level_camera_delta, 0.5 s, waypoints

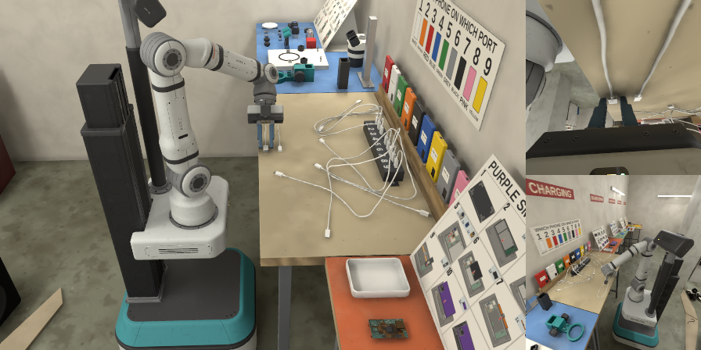R 0 757 1203, 0 70 -71, 100 1 1, 23. Base. Camera 772, -1 59 81, 100 1 0

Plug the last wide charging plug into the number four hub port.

R500500500500500500477 B500500500
